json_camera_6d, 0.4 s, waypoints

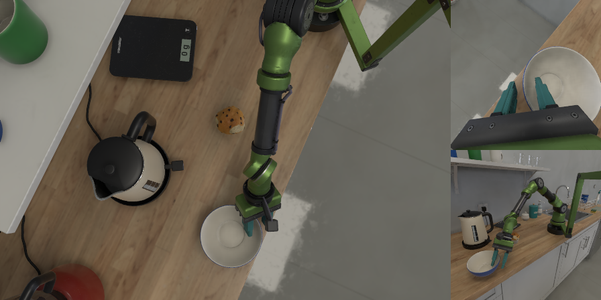R 78 186 1017, 3 68 73, -90 33 -27, 39. Camera 1081, 1 -11 -99
{"arm": {"position": [0.078, 0.186, 1.017], "rotation": [0.430, 0.652, -0.625, -0.902, 0.333, -0.273], "gripper": 0.039}}

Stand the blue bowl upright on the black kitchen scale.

{"arm": {"position": [0.078, 0.186, 1.017], "rotation": [0.429, 0.652, -0.625, -0.903, 0.333, -0.272], "gripper": 0.000}}
